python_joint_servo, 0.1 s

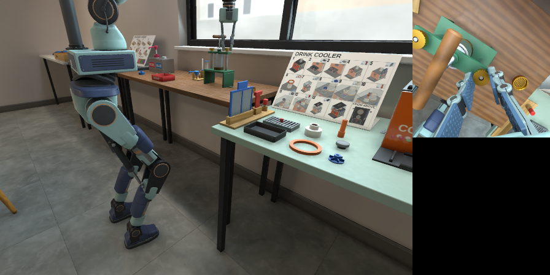R joints 15 43 16 71 -12 68 -54, 631 -54 999, 0 0 -100, 83 -56 0, 27. Torso joints 362. Base. Camera -201 -1029 1036, 53 74 -42, 82 -58 0
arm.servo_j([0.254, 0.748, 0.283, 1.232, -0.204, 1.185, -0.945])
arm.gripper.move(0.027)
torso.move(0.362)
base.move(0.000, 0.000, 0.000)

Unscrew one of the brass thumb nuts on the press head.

arm.servo_j([0.312, 0.763, 0.384, 1.228, -0.278, 1.199, -1.382])
arm.gripper.move(0.000)
